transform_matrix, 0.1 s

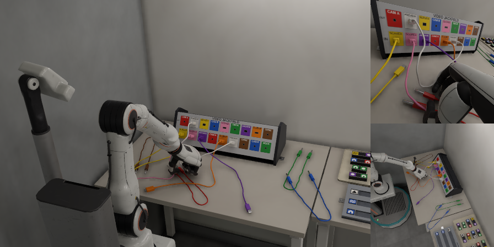R 553 20 1, 5 30 -95, 74 -66 -16, 12, tips 24 43 154, 25 90 156, 9 61 105, -14 57 93, -30 56 84. Base. Camera -919 -690 1178, 79 36 -50, 38 -92 -7
matrix: 0.674 0.737 0.051 0.553 0.695 -0.656 0.296 0.020 0.252 -0.164 -0.954 0.001; gripper: 0.012; thumb: 0.024 0.043 0.154; index: 0.025 0.090 0.156; middle: 0.009 0.061 0.105; ring: -0.014 0.057 0.093; little: -0.030 0.056 0.084
base: 0.000 0.000 0.000

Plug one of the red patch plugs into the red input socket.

matrix: 0.674 0.737 0.047 0.552 0.695 -0.654 0.299 0.020 0.251 -0.169 -0.953 -0.002; gripper: 0.007; thumb: 0.024 0.048 0.154; index: 0.025 0.086 0.157; middle: 0.009 0.062 0.105; little: -0.029 0.056 0.084
